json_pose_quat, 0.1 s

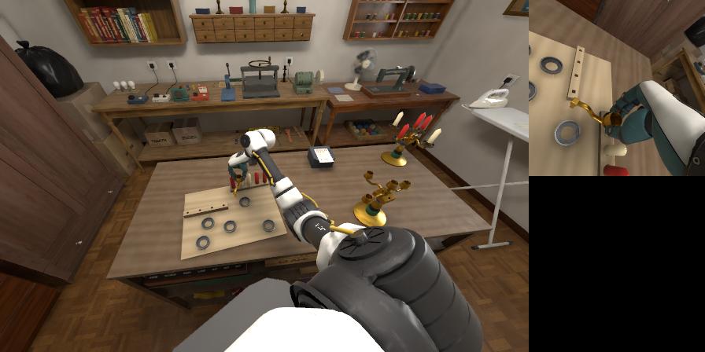R 554 -292 130, -2 4 -100, 73 68 1, 19, tips 16 30 126, 21 65 127, 3 62 128, -10 40 66, -21 39 60. Base. Head -37 46. Camera 57 -53 696, 55 -42 -72, -61 -79 0
{"arm": {"position": [0.554, -0.292, 0.130], "rotation": [0.016, -0.397, -0.918, -0.012], "gripper": 0.019, "thumb": [0.016, 0.030, 0.126], "index": [0.021, 0.065, 0.127], "middle": [0.003, 0.062, 0.128], "ring": [-0.010, 0.040, 0.066], "little": [-0.021, 0.039, 0.060]}, "base": [0.000, 0.000, 0.000], "head": [-0.653, 0.800]}

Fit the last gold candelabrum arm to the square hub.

{"arm": {"position": [0.534, -0.350, 0.150], "rotation": [0.011, -0.528, -0.849, -0.014], "gripper": 0.004, "thumb": [0.016, 0.054, 0.118], "index": [0.020, 0.053, 0.124], "middle": [0.004, 0.051, 0.123], "little": [-0.021, 0.039, 0.059]}, "head": [-0.652, 0.800]}
